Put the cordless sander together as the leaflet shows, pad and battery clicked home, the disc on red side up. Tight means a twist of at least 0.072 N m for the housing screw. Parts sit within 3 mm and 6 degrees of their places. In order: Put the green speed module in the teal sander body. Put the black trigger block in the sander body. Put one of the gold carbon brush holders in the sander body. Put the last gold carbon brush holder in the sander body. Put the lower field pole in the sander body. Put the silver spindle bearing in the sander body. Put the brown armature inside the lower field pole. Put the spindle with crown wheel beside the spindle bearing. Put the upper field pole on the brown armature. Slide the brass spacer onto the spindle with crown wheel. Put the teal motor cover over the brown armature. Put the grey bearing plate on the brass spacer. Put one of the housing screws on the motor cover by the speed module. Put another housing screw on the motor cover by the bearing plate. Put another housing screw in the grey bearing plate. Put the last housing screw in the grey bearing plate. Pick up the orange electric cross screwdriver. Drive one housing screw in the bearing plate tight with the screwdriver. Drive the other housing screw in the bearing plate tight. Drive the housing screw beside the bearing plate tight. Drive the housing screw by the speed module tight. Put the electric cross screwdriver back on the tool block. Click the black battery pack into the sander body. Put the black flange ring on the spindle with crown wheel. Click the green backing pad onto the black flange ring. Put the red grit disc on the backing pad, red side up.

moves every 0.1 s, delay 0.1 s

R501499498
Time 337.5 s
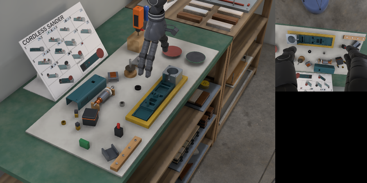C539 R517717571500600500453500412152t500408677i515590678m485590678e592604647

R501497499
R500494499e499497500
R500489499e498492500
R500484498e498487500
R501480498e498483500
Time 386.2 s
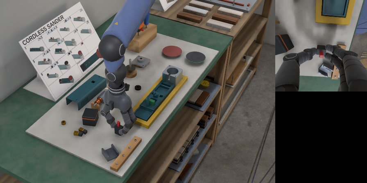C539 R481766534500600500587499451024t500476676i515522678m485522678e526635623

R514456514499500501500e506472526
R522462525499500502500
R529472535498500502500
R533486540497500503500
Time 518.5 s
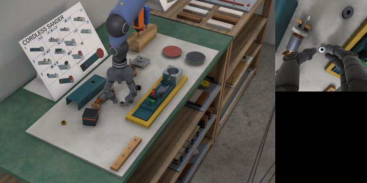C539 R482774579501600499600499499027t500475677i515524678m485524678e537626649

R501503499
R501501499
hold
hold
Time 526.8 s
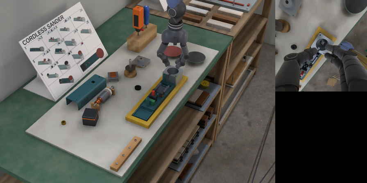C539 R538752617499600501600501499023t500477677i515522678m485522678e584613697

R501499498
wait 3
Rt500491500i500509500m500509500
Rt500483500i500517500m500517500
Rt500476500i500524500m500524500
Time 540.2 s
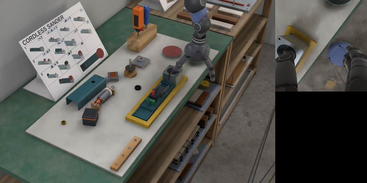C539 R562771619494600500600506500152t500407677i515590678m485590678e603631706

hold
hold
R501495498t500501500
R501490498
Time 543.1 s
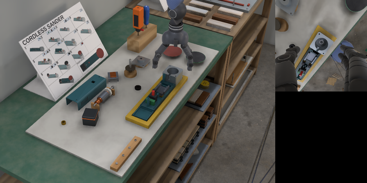C539 R539754616500600500600500500123t500422680i515568683m485567682e587619699

Rt500508500i500491499m500491499
Rt500509500i500491499m500491499
Rt500509500i500492499m500492499
Rt500510499i500492498m500492498
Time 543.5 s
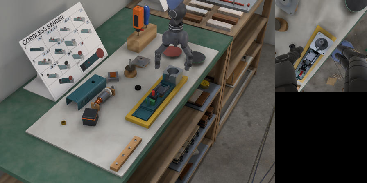C539 R539754616500600500600500500105t500431680i515559682m485558682e587619699

Rt500511499i500492498m500492498
Rt500512498i500492497m500493497
R498499498t500498497i500503498m500501498
R488499494501501501500t500503498i500497499m500494499
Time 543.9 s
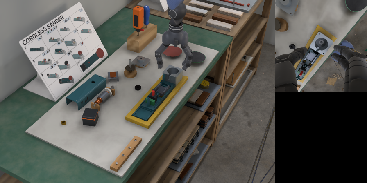C539 R538754616500600500600500500083t500443678i515550679m485548678e587620699

R476499488501503501500t500508498i500489499m500488499
R461499482500506502500t500511499i500488500m500488500e472502481
R450500478500509503500t500511500i500488500m500488500e468502479
R445500477500511504500t500512500i500488500m500495500e465502474
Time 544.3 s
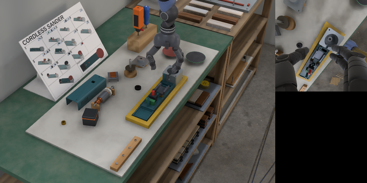C539 R526754611498600500600502494066t500451677i515541678m485538678e579620694

R447500477501512504500t500512500i500495500m500495500
R447499477501512505500t500512500i500495500m500496500
R448500477501512505500t500504499i500496499m500495499
R446500476501513505500t500513496i500486497m500486497
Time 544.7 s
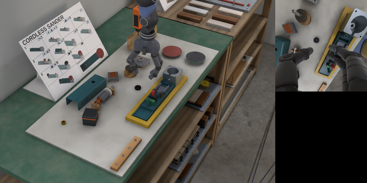C539 R503755602493600502597507477045t500465677i515533678m485532678e564621682

R446500476502513505500t500504499i500497499m500498499e467505466
R445500476502512505500t500514497i500492498m500492498
R446500476502511505500t500497502i500506502m500506502
R448505477502510504500
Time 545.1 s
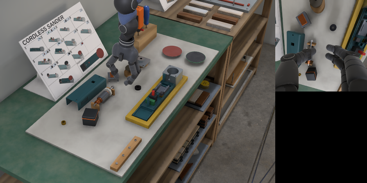C539 R480756592489599506591513460026t500475674i515524676m485524676e550623668

R452510479502508504500
R466515485501505503500
R483517493i500501500e491511484
R496511498e497506494
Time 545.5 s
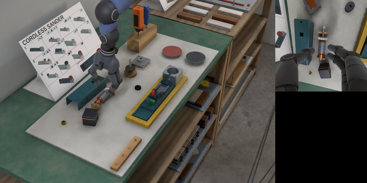C539 R463761585486599508586516451039t500469676i515530678m485530678e539629652

Re500504499
hold
hold
hold
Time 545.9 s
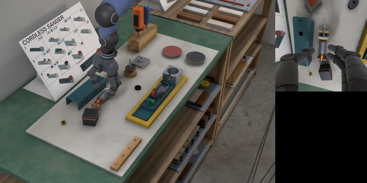C539 R462763585485599508586517451039t500469676i515530678m485530678e539630651

hold
R500505499
R501511500
R501514500
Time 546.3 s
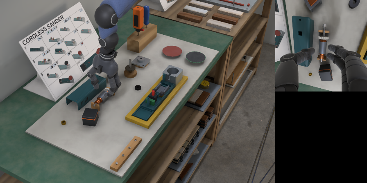C539 R462765585485599508586517451039t500469676i515530678m485530678e539630651

R501512500
R500511499
R501509498
R501507498
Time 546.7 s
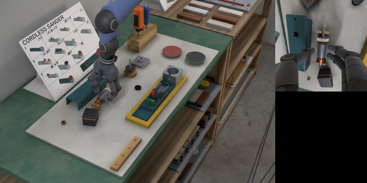C539 R462771585486599508586517451039t500469676i515530678m485530678e538635649

R501504499
hold
hold
hold
hold
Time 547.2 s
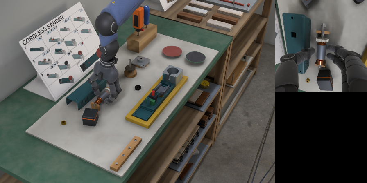C539 R462772585485599508586517451039t500469676i515530678m485530678e539636649

hold
R501498499
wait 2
Rt500504500i500495500m500495500
hold
Rt500504500i500495500m500495500
Rt500504500i500495500m500495500
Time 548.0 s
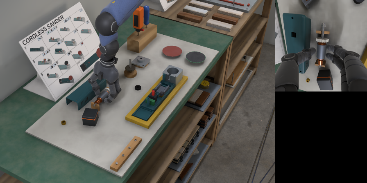C539 R462772585485599508586517451032t500472676i515527678m485526678e539636649

Rt500504500i500495500m500495500
Rt500504500i500494500m500494500
R501498499t500509497i500492497m500492497
Rt500519492i500484494m500485494
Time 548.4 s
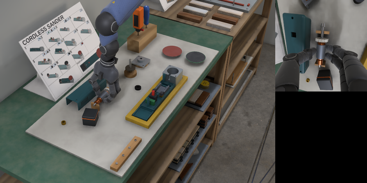C539 R462772585485599508586517451027t500474677i515524679m485523679e539636649

Rt500528487i500478491m500478491
hold
Rt500527488i500477491m500478491
hold
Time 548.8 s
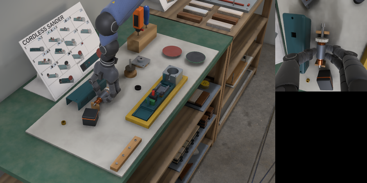C539 R462772585485599508586517451024t500476676i515523678m485522678e539636649

hold
R501496499
R501494499
R501490499
R501489499
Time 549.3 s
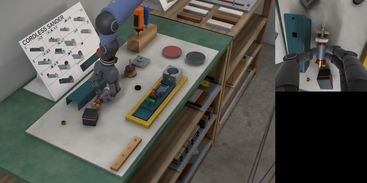C539 R462771585485599508586517451024t500476676i515523678m485522678e539635650

R501491498
hold
hold
R501498499
R501496499
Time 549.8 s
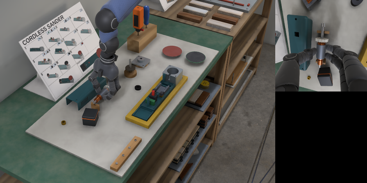C539 R462769585485599508586517451024t500476676i515523678m485522678e539634650

R503484500500501500500
R508472500
R523464503500500499500e509479518
R540465506499500498500e515478526
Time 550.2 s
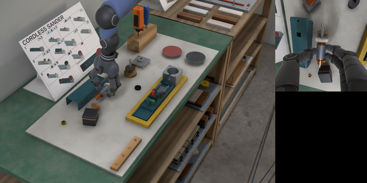C539 R464761586485599508585517451024t500476676i515523678m485522678e541628655

R553475508498500496500
R559488510498500495500
R561497510498500494500
R561499510498500494500e525501529
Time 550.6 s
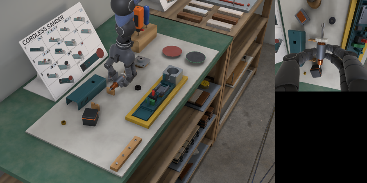C539 R486753590489599506586512451023t500476676i515523678m485522678e551624668

R562499510497500494500e527500529
R562499510498500494500e528502529
R563502510498500494500e529505528
R560505510498499495500e529506526
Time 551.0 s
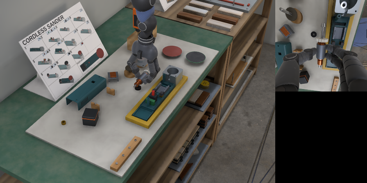C539 R508753594495600503587506450023t500476676i515523678m485522678e559624677

R543510507
R525513503499500498500
R509510500
R502503499
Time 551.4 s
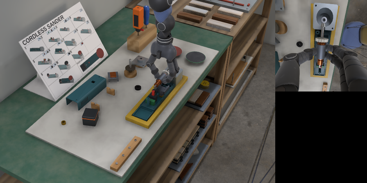C539 R526757597499600501587501451023t500476676i515523678m485522678e567627685

R501499498500500499500
hold
R501498499
hold
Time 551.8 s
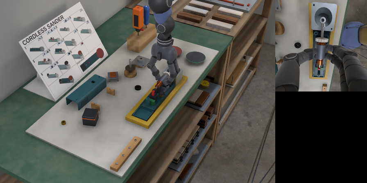C539 R526758597501600501587500451023t500476676i515523678m485522678e568628685

R501500499
R501501499
R501502499
R500502499
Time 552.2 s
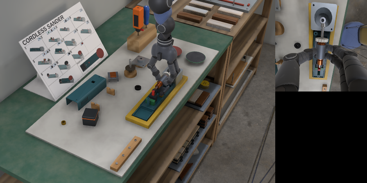C539 R526759597501600501587500451023t500476676i515523678m485522678e568628685

R501501499
R501501499
hold
R501501499
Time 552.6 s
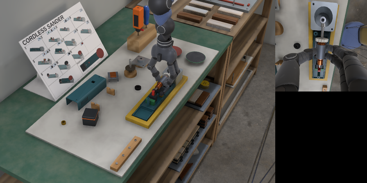C539 R526760597501600501587500451023t500476676i515523678m485522678e568629685

hold
R501501499
R500502499
R501504499
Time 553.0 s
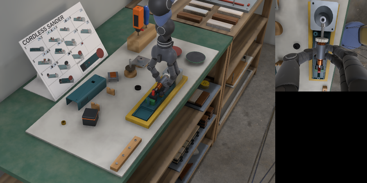C539 R526761597501600501587500451023t500476676i515523678m485522678e568630684

R501504499
R501504499
R501503499
R501503498
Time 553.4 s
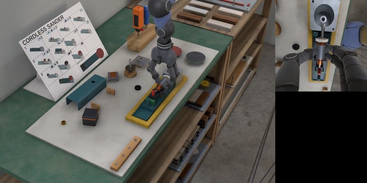C539 R526764597501600501587500451023t500476676i515523678m485522678e568631684

R501502498
R501501499
hold
hold
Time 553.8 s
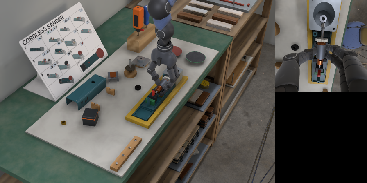C539 R526765597501600501587500451023t500476676i515523678m485522678e567632684

hold
Rt500514495i500488496m500488496
Rt500501500i500499500m500499500
Rt500499500i500501500m500501500
Rt500498500i500503500m500503500
